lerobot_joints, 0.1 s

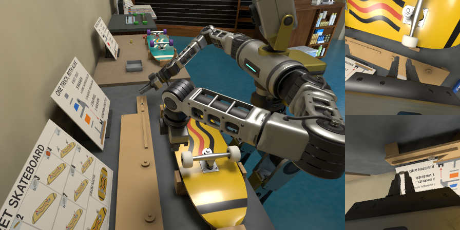R joints 88 81 -118 111 8 -27 -93, 511 -393 82, 84 2 -54, -2 100 0, 12. L joints 106 58 -99 105 -68 80 46, 429 207 205, 0 -30 -95, 0 95 -30, 19. Torso joints 410. Base. Camera 511 703 645, -13 -82 -56, -99 16 -1
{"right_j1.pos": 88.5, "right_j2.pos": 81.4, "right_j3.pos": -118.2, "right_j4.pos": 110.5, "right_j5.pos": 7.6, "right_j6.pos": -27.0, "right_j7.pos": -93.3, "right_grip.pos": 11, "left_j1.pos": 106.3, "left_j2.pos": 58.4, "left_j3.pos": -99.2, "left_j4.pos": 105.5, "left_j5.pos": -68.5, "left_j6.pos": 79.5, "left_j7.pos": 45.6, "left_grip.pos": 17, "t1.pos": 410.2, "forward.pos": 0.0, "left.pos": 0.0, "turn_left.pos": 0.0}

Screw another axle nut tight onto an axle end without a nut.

{"right_j1.pos": 92.7, "right_j2.pos": 83.4, "right_j3.pos": -118.3, "right_j4.pos": 112.5, "right_j5.pos": 16.4, "right_j6.pos": -27.4, "right_j7.pos": -102.2, "right_grip.pos": 0, "left_j1.pos": 106.3, "left_j2.pos": 58.3, "left_j3.pos": -99.2, "left_j4.pos": 105.4, "left_j5.pos": -68.5, "left_j6.pos": 79.5, "left_j7.pos": 45.6, "left_grip.pos": 17, "t1.pos": 410.2, "forward.pos": 0.0, "left.pos": -0.1, "turn_left.pos": 0.0}
